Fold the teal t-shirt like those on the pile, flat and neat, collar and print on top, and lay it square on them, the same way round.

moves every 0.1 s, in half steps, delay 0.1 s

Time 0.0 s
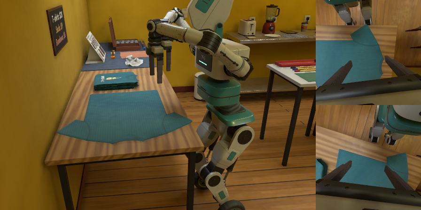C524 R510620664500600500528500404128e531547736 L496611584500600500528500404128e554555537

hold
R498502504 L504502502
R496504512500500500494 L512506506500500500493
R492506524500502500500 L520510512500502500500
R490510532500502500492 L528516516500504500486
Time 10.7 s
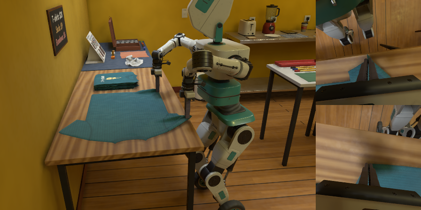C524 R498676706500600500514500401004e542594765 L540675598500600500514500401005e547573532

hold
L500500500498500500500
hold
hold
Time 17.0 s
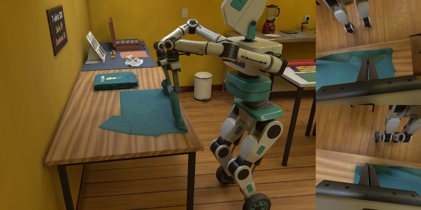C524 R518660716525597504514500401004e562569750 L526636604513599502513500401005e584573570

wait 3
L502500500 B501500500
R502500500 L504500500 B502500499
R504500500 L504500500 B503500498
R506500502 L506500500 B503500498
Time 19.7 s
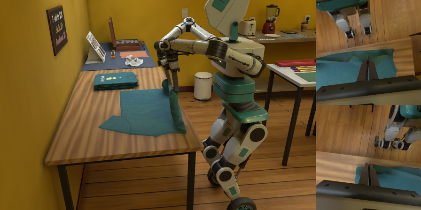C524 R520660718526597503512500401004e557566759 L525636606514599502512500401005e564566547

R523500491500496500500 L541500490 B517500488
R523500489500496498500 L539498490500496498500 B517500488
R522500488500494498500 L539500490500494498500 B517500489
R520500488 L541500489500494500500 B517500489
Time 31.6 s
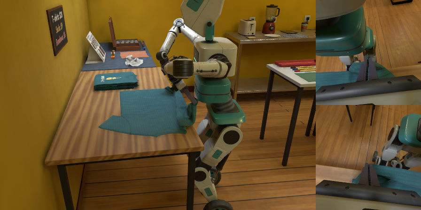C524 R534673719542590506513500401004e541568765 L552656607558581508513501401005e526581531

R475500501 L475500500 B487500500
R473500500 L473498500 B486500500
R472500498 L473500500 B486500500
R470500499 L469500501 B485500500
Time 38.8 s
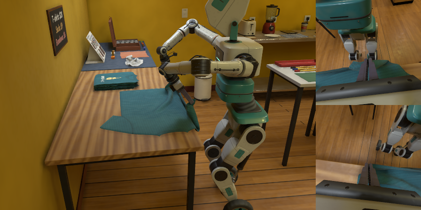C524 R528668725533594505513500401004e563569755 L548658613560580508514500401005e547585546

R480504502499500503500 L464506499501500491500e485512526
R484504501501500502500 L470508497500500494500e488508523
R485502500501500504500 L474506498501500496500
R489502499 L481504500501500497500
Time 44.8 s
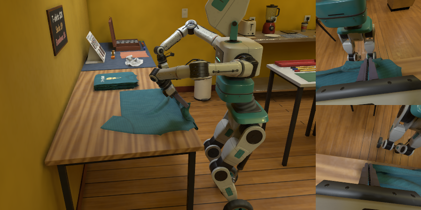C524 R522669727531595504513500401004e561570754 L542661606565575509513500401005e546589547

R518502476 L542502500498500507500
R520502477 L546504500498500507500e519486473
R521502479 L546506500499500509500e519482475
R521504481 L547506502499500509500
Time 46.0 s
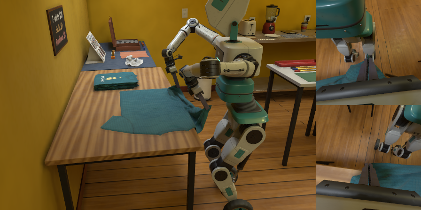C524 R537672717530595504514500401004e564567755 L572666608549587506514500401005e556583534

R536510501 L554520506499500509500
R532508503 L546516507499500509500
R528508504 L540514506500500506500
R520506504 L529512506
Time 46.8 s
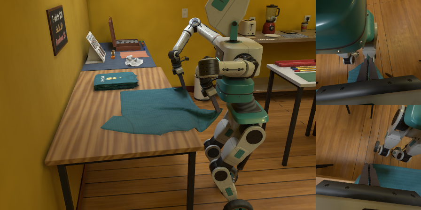C524 R548675717530595504514500401004e568567759 L588672610542591506514500401005e555583536

hold
hold
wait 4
R500496500 L496494499
R498494501 L489490499499500498500
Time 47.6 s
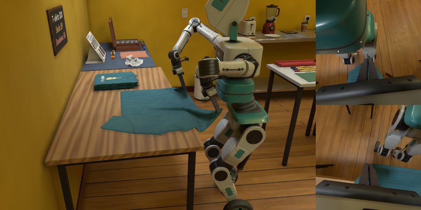C524 R548675717531595504514500401004e568567759 L588672610542591506514500401005e555583536

R496490501 L483484499
R494486502499500498500 L478478496501500496500
R492482500 L470472497501500496500
R489480499501500497500 L465468496501500496500
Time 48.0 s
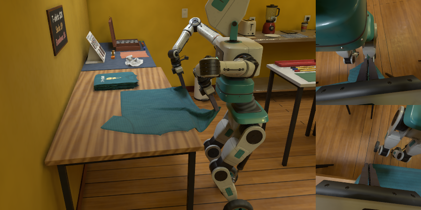C524 R547673717531595504514500401004e569567759 L585668609544590506514500401005e556582535

R487480500501500497500 L461468495500500494500
R485480500 L456470495500500494500e503490501
R485482500499500498500 L455474495500500494500e501490502
R484484501499500496500 L455476495500500494500e497494505
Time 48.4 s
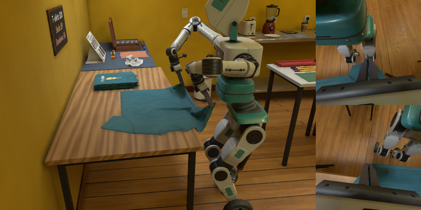C524 R544669717532594504513500401004e569565758 L576661608547588506514500401005e558580534

R481486500 L455478495500500494500e495498506
R479486500502500499500 L452480494501500491500e492502509
R479486498 L452484494501500491500e489504512
R477486499 L450486495501500491500e486504515
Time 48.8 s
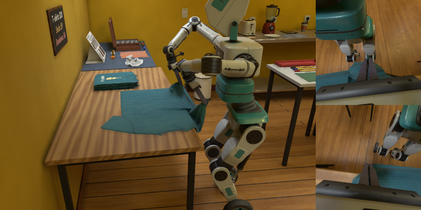C524 R540666717534594504513500401004e567565757 L566656607552585507514500401005e557580535

R475490500 L450488493501500491500
R472494498 L448490493501500491500
R474496498 L448494493500500492500
R474498498 L450500493500500492500
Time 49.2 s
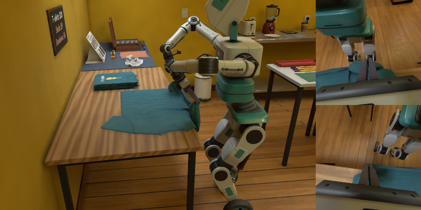C524 R535663717534594504513500401004e564564754 L555654606558581508514500401005e554581538

R474500498 L452502494501500491500
R474502498 L452504494501500491500
R477502499 L452508494500500492500e477510534
R477502499 L454510493500500492500
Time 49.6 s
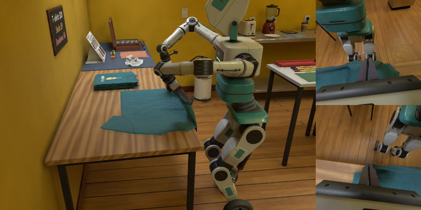C524 R530663717534594505513500401004e561565751 L545654605563577509514500401005e549585544

R481502500 L463508495500500494500
R485502498 L469508495501500496500
R489504499 L476508497501502497500
R491504499 L485506498
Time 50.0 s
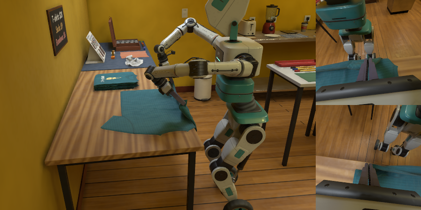C524 R525663716534594505513500401004e559566749 L535655603568573509514500401005e545588550

L494504500500500500500
L497502499
hold
hold
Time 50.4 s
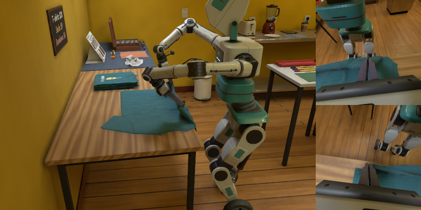C524 R524664716534594505513500401004e558567748 L533656603569572509514500401005e544589552

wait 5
R503500501 L502498499
R504500501 L506498500 B502500500
R511500501 L511500501 B505500500
R515500500 L513502500 B508500500
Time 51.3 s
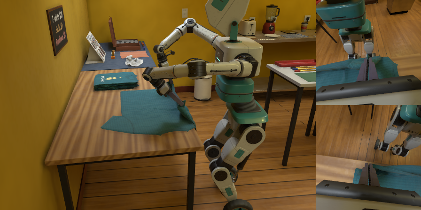C524 R524664716534594505513500401004e558567749 L534656603569572509513500401005e544589551

R517500501 L516500499 B510500500
R521500500 L521500500 B511500500
R525500500 L523500501 B512500500
R527500500 L525500500 B513500500
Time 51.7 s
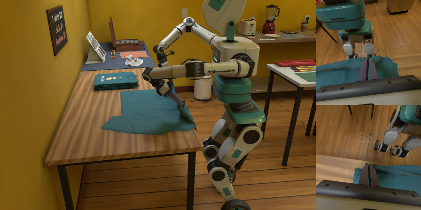C524 R524664716534594505513500401004e556565750 L533657603569572509513500401005e541589549

R527500500 L527500500e510492484 B514500500
R529500499 L531500499e510492484 B515500500
R530500501 L532500501e510494484 B516500500
R530500501 L529500499 B516500500
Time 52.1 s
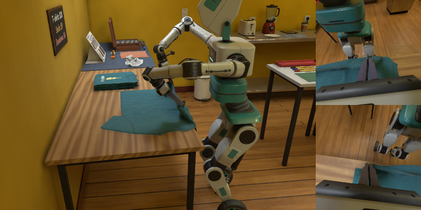C524 R524664716534594505513500401004e553564753 L533657603569572509513500401005e537587545

R529500499 L529500499 B515500500
R529500499 L529500499 B514500500
R527498500 L527498500 B514500500
R525500500 L523498501 B513500500
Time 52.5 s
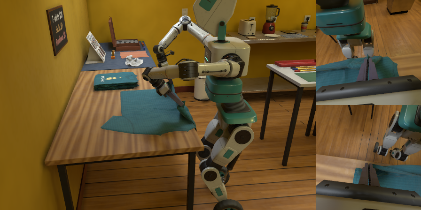C524 R524664716534594505513500401004e550563756 L533657603569572509514500401005e533587541

R521502502 L521500500 B511500500
R517500501 L518500498 B509500500
R515498500 L515500500 B507500500
R510500499 L509500501 B505500500
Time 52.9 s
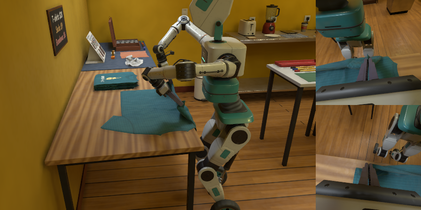C524 R523664716534594505513500401004e548563758 L533656603569572509513500401005e530587539

R506500500 L506500500 B503500500
hold
R502500499 L502500499 B501500500
R504500499 L504500501 B502500500
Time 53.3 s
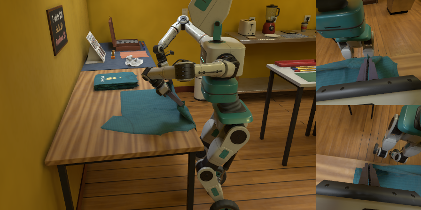C524 R523664716534594505513500401004e547563759 L533656603569572509514500401005e529587538

R506500500 L504500501 B503500500
R506500500 L506500500 B504500500
R508500500 L510500499 B505500500
R511500501 L510500499 B505500500
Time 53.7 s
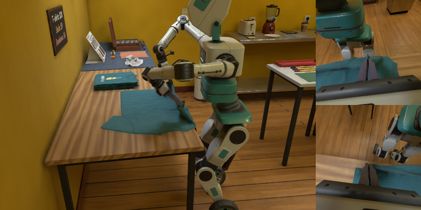C524 R523664716534594505513500401004e546563759 L533656603569572509514500401005e528587538

R513500500 L513500500 B506500500
R515500502 L515498502e505490496 B507500500
R517500501 L515500500 B508500500
R517500501 L516500499 B509500500
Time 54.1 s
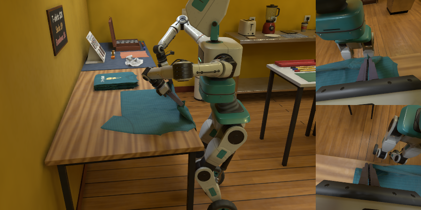C524 R523664716534594505513500401004e545563760 L533656603569572509514500401005e526586537

R518500498 L518500498 B510500500
R518500498 L517500501 B510500500
R519500500 L519500500 B510500500
R521500502 L521500500 B510500500
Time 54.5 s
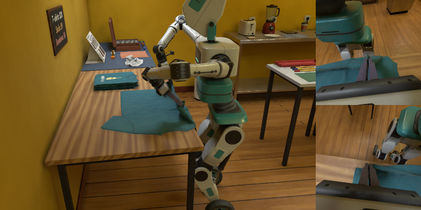C524 R523664716534594505513500401004e543563762 L532657603569572509513500401005e523586535

R521500500 L521500500 B510500500
R519500500 L521500500 B510500500
R521500500 L521500500 B511500500
R521500500 L521498500 B511500500
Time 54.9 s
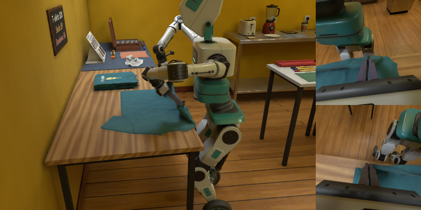C524 R523664716534594505513500401004e541563763 L533657603569572509513500401005e520586533

R521500500 L519498500 B510500500
R519500500 L519500500 B510500500
R519500500 L519500500 B510500500
R517500501 L516500499 B509500500
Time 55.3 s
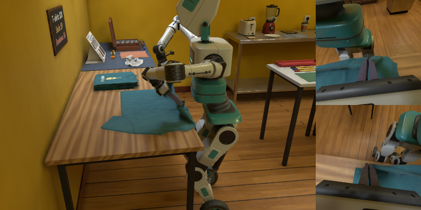C524 R523664716534594505513500401004e539563765 L533656603569572509513500401005e517586532

R516500499 L515500500 B508500500
R516498499 L515500500 B507500500
R513500500 L515500500e502496499 B507500500
R511500501e507510510 L513500500e502492499 B506500500
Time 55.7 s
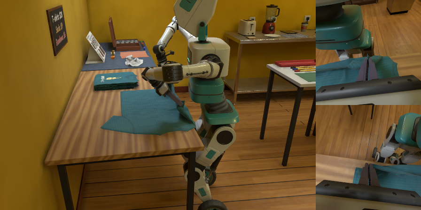C524 R523664716534594505513500401004e538563766 L532656603569572509514500401005e514586531

R511500501e507510508 L509500501 B505500500
R509500501 L508500500 B504500500
R506500500 L508500498 B504500500
R504500499 L504500499
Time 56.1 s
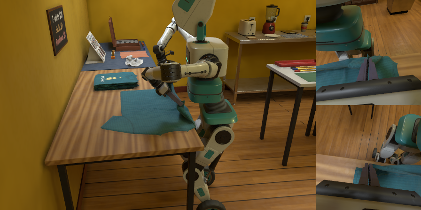C524 R523664716534594505513500401004e537565768 L532656603569572509514500401005e513585530

R502500499
L503500501 B500500500
R503500501 B501500500
R503500501 L502500499 B502500500
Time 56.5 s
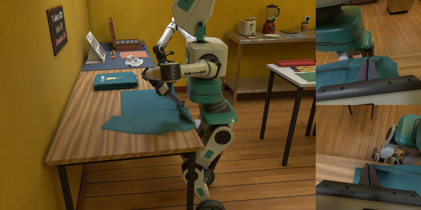C524 R523664716534594505513500401004e536565768 L532656603569572509514500401005e512585530

R504500501 L504500499 B503500500
R506500500 L506500500 B503500500
R508500500 L508500500 B504500500
R508500500 L508500500 B504500500
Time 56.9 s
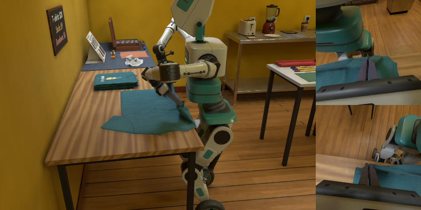C524 R523664716534594505513500401004e536565769 L532656603569572509513500401005e511585530

R508500500 L508500500 B505500500
R508500500 L511500501 B505500500
R511500501 L511500501 B505500500
R511500501 L510500499 B505500500
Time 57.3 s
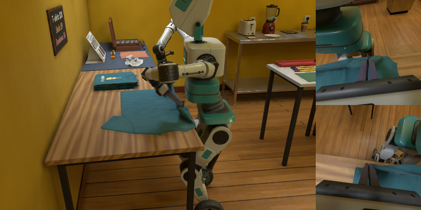C524 R523664716534594505513500401004e535565769 L532656603569572509514500401005e510586529

R508500500 L508500500 B505500500
R508500500 L508500500 B504500500
R508500500 L508500500 B504500500
R508500500 L508498500 B503500500
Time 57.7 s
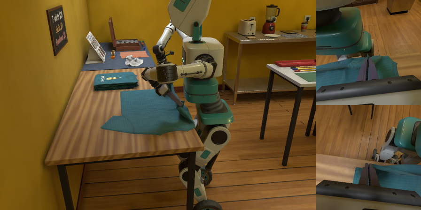C524 R523664716534594505513500401004e534566770 L532657603569572509514500401005e509586529

R504500501 L504500501 B503500500
L503500501
R502500499
hold
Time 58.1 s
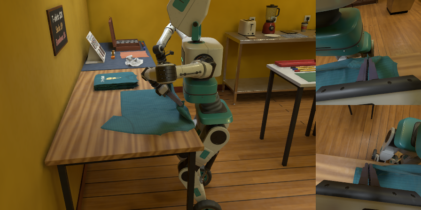C524 R523664716534594505513500401004e534566770 L532656603569572509514500401005e508586528

hold
L500500500
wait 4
R496500499499500498500 L496502499499500498500
R493502498501500496500 L491504499501500497500
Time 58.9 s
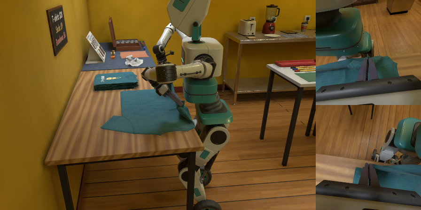C524 R523664716534594505513500401004e534566770 L532656603569572509514500401005e508586528

R487502498502500493500 L487508498501500496500
R483502499502500493500 L482510497500500494500
R479504498501500491500 L478512496501500491500
R476506497501500489500 L474512496501500489500
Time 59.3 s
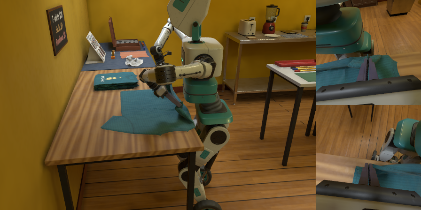C524 R521664716538593505513500401004e529564767 L530658603571570510514500401005e506587529

R474506496501500489500 L473514494501500489500
R474506496501500489500 L474516496501500491500
R476506497501500489500 L474516498501500491500
R476506497503500489500 L472514498501500489500
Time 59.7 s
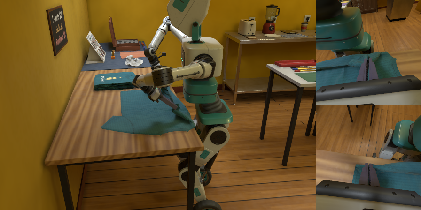C524 R515666715546588506513500401004e520564762 L524661602577563510514500401005e503591532

R476508497503500489500 L474514496501500489500
R476508497501500489500 L474516496501500489500
R476510497501500489500 L474516496503500489500e482514522
R476510497501500489500 L474516496503500489500
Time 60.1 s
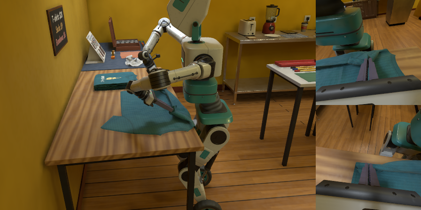C524 R510667714554584507513500401004e512566757 L518664601582556511514500401005e500596536

R476510497503500489500 L474516496501500489500
R478512496503500491500 L474516498501500489500
R480512498501500491500 L476514497501500491500
R483510499500500494500 L480512498502500493500
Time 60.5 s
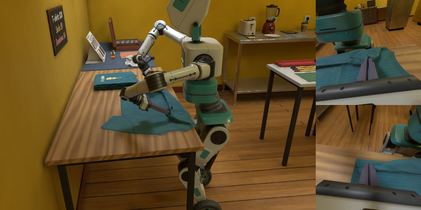C524 R505669714560579508513500401004e504570751 L513667600586550512514500401005e496600541

R487506500500500494500 L487508498500500494500
R491506499 L491506499
L496504499499500498500
R500500500502500499500
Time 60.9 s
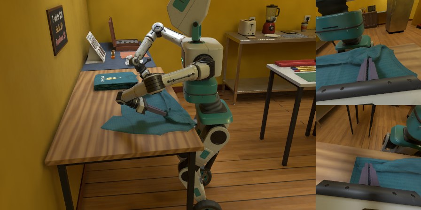C524 R502671713565576509514500401004e501573748 L509670600589544512514500401005e494603544

L500500500
hold
hold
hold
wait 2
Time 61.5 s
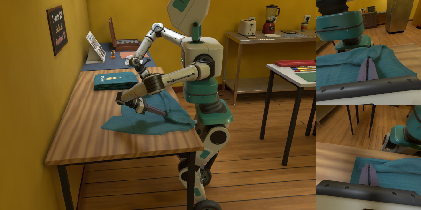C524 R502671713565576509514500401004e500573747 L509670600589544512514500401005e494604544

R496502501 L496500499
R494502500 L493500498
R489502499499500503500 L489502499501500497500
R485502498499500504500 L487504498
R483502499499500504500 L485504498
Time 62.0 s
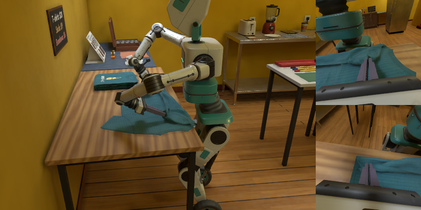C524 R500672713564576509514500401004e500574747 L507670599589543513514500401005e494604545

R483504499499500504500e499510504 L482504497
R481504500499500504500 L482504497499502498500
R481504500499500504500 L483504499
R482504497499500504500 L483504499499500498500
